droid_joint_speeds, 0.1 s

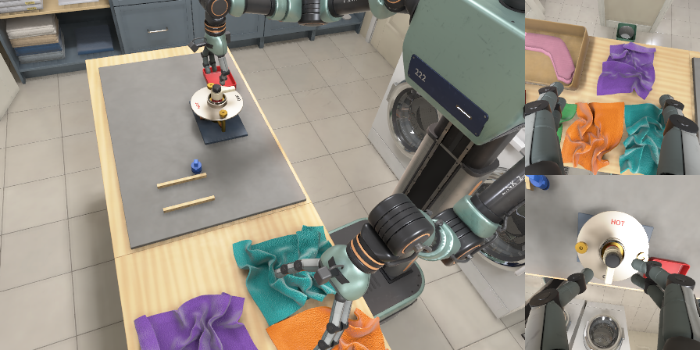R joints 14 57 91 57 -104 84, 454 -528 204, 0 0 -100, 12 -99 0, 52, tips 0 -35 145, 12 34 146, -12 34 146. L joints 24 0 113 0 -102 90, 603 238 279, 58 0 -82, 0 -100 0, 126, tips 0 75 145, 12 -74 147, -12 -74 147. Torso joints 792. Base. Camera 810 391 933, -33 -53 -78, -89 44 7

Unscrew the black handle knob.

[-0.07, -0.07, -0.08, -0.07, 0.09, 0.02, 0.65, 0.000, 0.020, 0.000, 0.000, -0.019, 0.000, 0.000, -0.019, 0.000, 0.00, 0.00, 0.00, 0.00, 0.00, 0.00, 0.00, 0.000, 0.000, 0.000, 0.000, 0.000, 0.000, 0.000, 0.000, 0.000, 0.000, 0.000, 0.000, 0.00]
